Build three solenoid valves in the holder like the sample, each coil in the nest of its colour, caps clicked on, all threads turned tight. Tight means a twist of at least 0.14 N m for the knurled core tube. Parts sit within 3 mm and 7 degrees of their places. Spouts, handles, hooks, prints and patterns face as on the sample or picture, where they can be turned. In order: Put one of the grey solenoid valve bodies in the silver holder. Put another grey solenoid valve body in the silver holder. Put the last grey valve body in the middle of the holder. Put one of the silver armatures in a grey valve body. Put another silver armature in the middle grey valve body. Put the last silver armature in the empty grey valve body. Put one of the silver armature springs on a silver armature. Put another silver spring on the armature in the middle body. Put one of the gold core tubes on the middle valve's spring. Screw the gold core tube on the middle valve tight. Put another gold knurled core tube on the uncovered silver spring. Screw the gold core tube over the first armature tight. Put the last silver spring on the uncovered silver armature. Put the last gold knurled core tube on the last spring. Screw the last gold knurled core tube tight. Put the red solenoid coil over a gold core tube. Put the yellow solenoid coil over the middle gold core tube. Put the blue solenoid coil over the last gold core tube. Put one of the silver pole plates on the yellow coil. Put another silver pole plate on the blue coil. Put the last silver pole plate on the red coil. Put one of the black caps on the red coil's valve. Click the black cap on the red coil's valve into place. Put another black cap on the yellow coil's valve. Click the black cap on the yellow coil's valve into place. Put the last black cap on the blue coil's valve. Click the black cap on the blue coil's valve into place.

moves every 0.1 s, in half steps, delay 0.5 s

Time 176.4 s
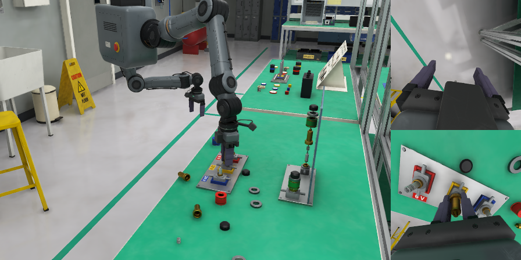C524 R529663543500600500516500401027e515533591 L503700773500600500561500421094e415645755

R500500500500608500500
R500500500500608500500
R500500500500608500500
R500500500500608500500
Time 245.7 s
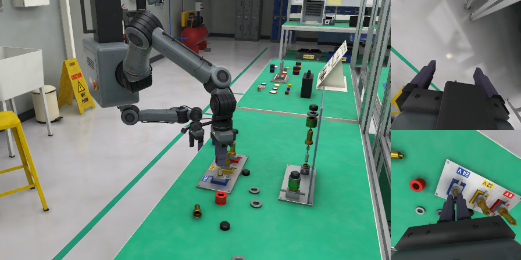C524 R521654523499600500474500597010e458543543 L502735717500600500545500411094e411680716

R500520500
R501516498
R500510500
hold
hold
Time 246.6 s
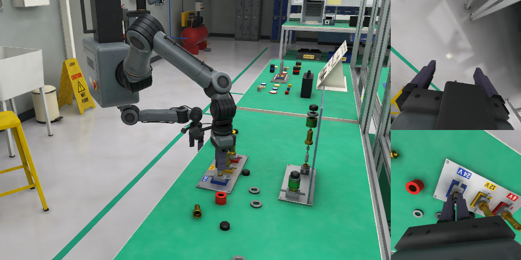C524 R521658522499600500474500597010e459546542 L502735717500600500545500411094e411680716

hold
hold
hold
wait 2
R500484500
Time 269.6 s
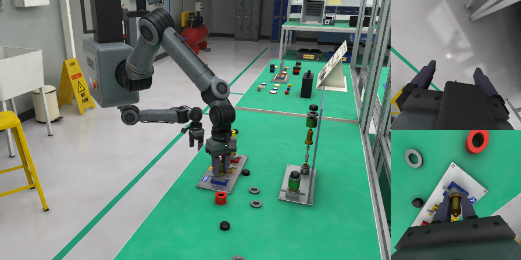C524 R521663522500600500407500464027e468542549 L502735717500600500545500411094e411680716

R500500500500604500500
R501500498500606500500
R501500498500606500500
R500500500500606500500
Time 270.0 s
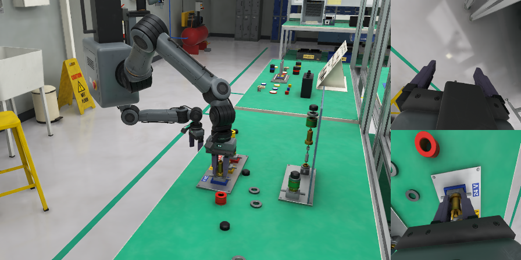C524 R521663522500600500409500542027e462546543 L502735717500600500545500411094e411680716

R500500500500602500500
R500500500500588500500
R500500500500568500510e495512492
R500500500500538500509
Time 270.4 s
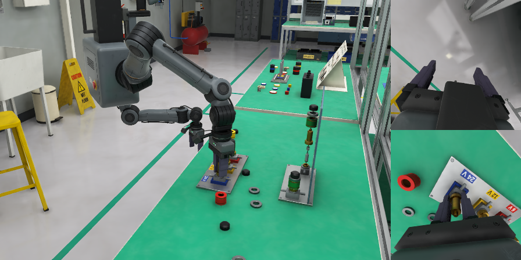C524 R521663522500600500467500595027e459551538 L502735717500600500545500411094e411680716

hold
hold
hold
hold
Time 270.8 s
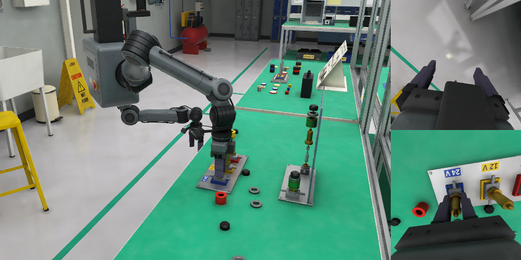C524 R521663522500600500537500593027e455557533 L502735717500600500545500411094e411680716

R500500500500496500500
R500500500500474500500
R500500500500446500500
R500500500500420500500
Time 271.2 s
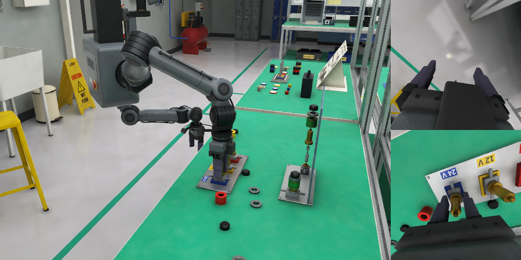C524 R521663522500600500547500589036e455557533 L502735717500600500545500411094e411680716

R500500500500404500500
R500500500500396500500
R500500500500394500500e519472523
R500500500500396500500
R500500500500396500500
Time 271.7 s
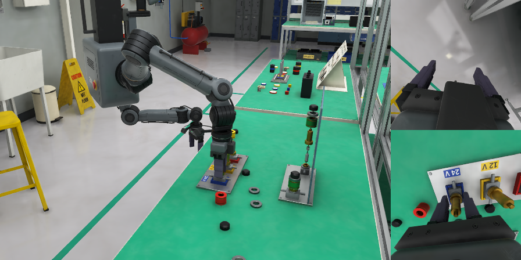C524 R521663522500600500527500596036e456556534 L502735717500600500545500411094e411680716

R500500500500394500500
R501498498500394500500
R500500500500394500500e523478528
R500500500500396500500
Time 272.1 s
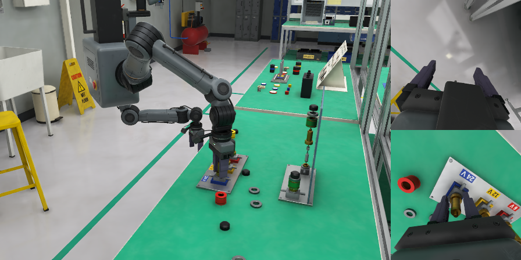C524 R521663522500600500453500588036e459551538 L502735717500600500545500411094e411680716

R500500500500396500500
R500500500500394500500
R500500500500394500500
R500500500500396500500e528484531
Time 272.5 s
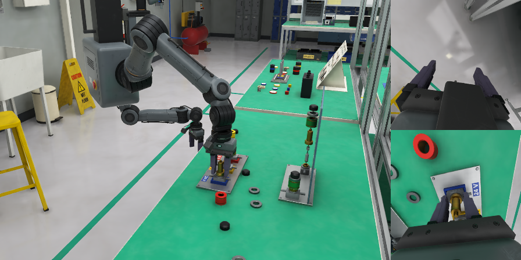C524 R521663522500600500404500527036e463546543 L502735717500600500545500411094e411680716

R500498500500396500500
R500500500500396500500
R500500500500394500500
R500500500502394501500
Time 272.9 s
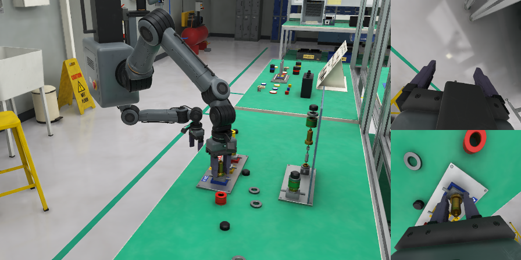C524 R521663522500600500414500450036e468542549 L502735717500600500545500411094e411680716

R500500500502394501500e531496531
R500500500501396498500
R500500500501396498500
R500500500500394500500
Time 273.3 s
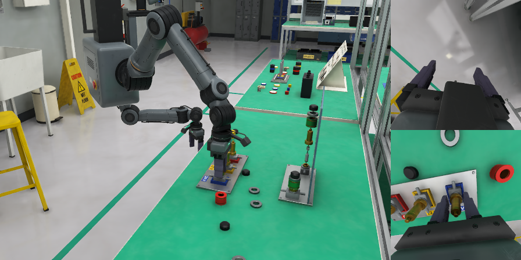C524 R521663522500600499476499403036e474539556 L502735717500600500545500411094e411679716

R500500500500394500500
R500500500500398500500e532506532
R501498498500414500500
R500500500500434500500
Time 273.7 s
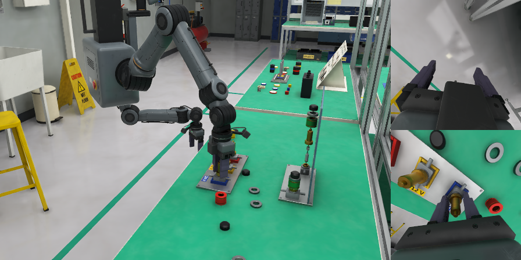C524 R521663522500600500553500415036e481538562 L502735717500600500545500411094e411680716

R500500500500462500500
hold
hold
R500500500500502500464
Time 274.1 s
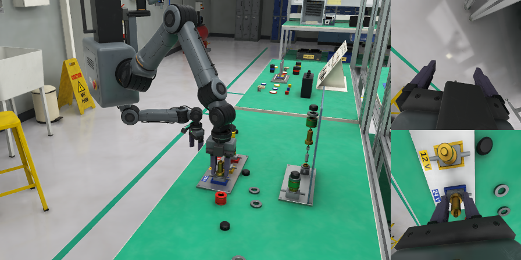C524 R521663522500600500598500479036e487538569 L502735717500600500545500411094e411680716

hold
R500500500500500500500
hold
hold
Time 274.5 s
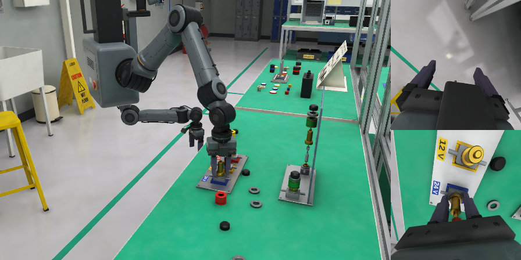C524 R521663522500600500599500511036e490539571 L502735717500600500545500411094e411680716

hold
R500500500500526500500
R500500500500556500500
R500500500500580500500
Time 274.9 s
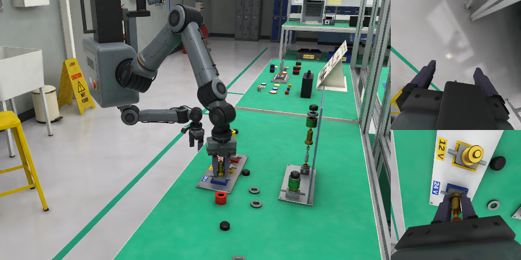C524 R521663522500600500599500510027e490539571 L502735717500600500545500411094e411680716

R500500500500598500500
R500500500500604500500
R500500500500606500500e473498472
R500500500501606498500
R500500500501606498500
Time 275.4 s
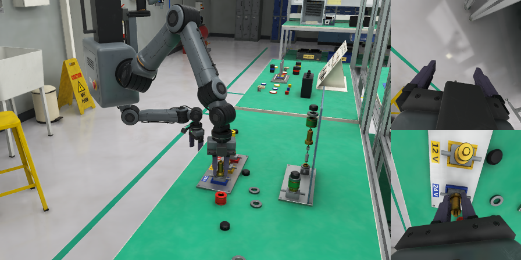C524 R521663522500600500599500490027e488538570 L502735717500600500545500411094e411680716

R500500500500604500500
R500500500500604500500
R500500500500606500500e476508474
R501500498500606500500
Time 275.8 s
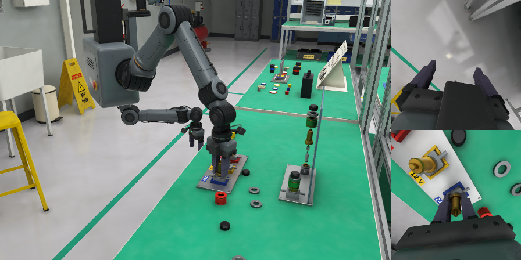C524 R521663522499600500564500424027e482538563 L502735717500600500545500411094e411680716

R501500498500606500500
R501500498500606500500
R501500498500604500500
R501500498500604500500
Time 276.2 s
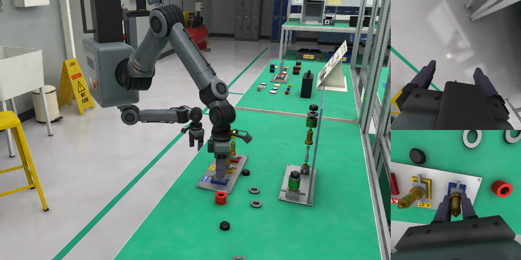C524 R521663522500600500490500401027e475538556 L502735717500600500545500411094e411680716

R500500500499606502500e481516477
R500500500499606502500
R500500500500606500500
R499500497500606500500
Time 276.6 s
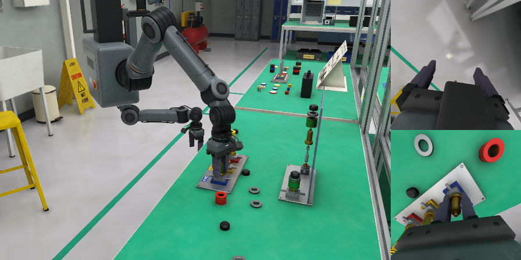C524 R521663522500600501421500439027e469541550 L502735717500600500545500411094e411680716

R499500497500604500500
R500500500500606500500e487520480
R500500500500606500500
R500500500499604502500
